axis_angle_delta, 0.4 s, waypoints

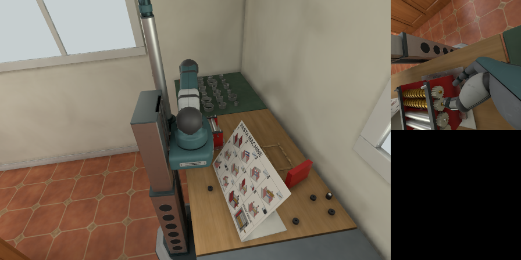R 88 407 94, 37 -91 -19, -55 -5 -84, 19, tips 15 23 124, 15 71 126, 6 43 74. Base. Camera 89 -711 865, -1 78 -62, 100 -5 -8

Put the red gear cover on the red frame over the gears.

position: 0.0 0.0 0.0; rotation: 0.19 0.71 -0.68 0.1; gripper: 6.5; thumb: 0.0 -3.3 -0.1; index: 0.0 3.4 -0.2; middle: 0.0 0.0 0.0
base: 0.0 0.0 0.0
